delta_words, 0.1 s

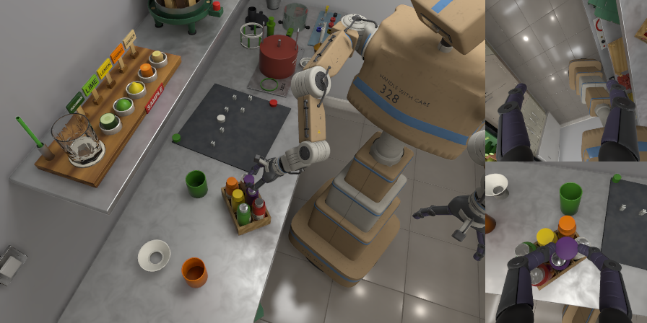R 15 1069 651, -63 76 15, 23 0 97, 31, tips 0 -23 146, 0 25 146. L 471 772 314, 0 100 0, -72 0 69, 126, tips 0 75 146, 0 -74 147. Base. Camera 1260, -1 83 56, 100 1 0

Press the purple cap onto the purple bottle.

R right 6 down 4 near 9 close 15t500526489i500464483 L right 0
